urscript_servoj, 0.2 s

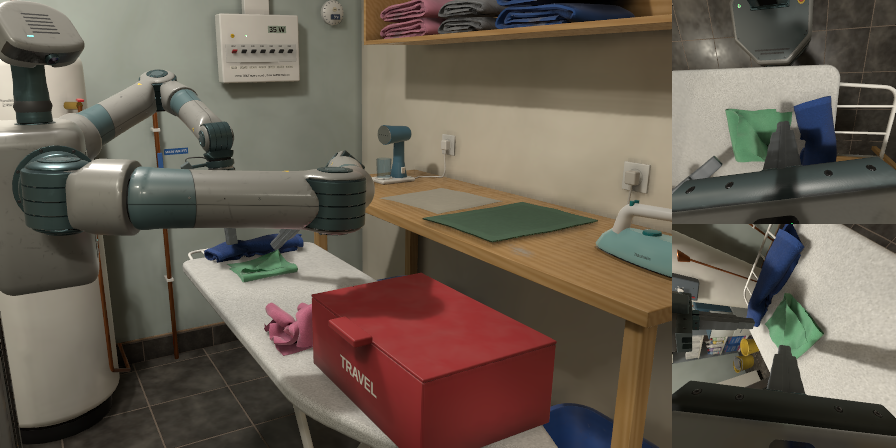R joints 87 29 -90 93 -52 69 20, 536 20 964, -40 57 -72, 42 -58 -70, 0. L joints 116 42 -117 132 -84 64 -88, 465 159 948, 5 -12 -99, -12 99 -12, 0. Torso joints 664. Base. Camera 38 -1261 1369, 44 86 -25, 89 -46 -2
servoj([1.5265, 0.5030, -1.5756, 1.6298, -0.9041, 1.2005, 0.3566]) # right
rq_move(255) # right
servoj([2.0171, 0.7322, -2.0375, 2.3015, -1.4699, 1.1174, -1.5353]) # left
rq_move(255) # left
set_torso([0.664])
set_base([0.000, 0.000, 0.0000])

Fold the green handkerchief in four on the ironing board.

servoj([2.0105, 0.7298, -2.0390, 2.3012, -1.4777, 1.1143, -1.5315]) # left
set_base([0.000, 0.000, 0.0005])
